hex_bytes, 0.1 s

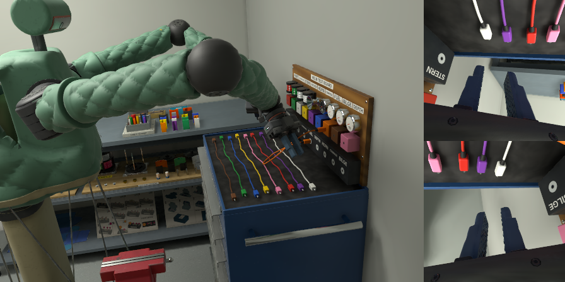R 230 467 1023, 34 72 -61, 87 0 49, 19. L 179 482 1464, 18 72 67, -96 0 27, 28. Camera 587, -4 37 93, 100 10 0

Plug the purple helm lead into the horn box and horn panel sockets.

8858018AA8A88038A9D3F85180889F768806750BF3
